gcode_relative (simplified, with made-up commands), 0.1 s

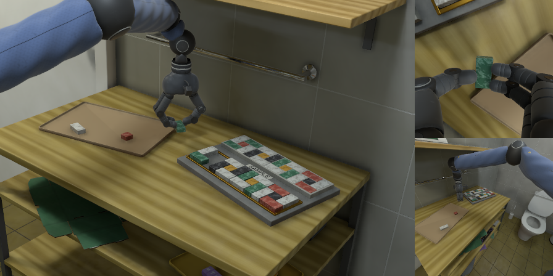R 990 -218 65, 0 1 -100, -85 53 1, 20, tips 0 -22 159, 15 20 160, -15 20 160. Base. Camera -149 -1284 793, 69 57 -44, 66 -75 5

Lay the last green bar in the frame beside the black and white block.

G91 G1 X-1.4 Y-21.6 Z-0.5 A0.2 B0.0 C2.6 S4.8
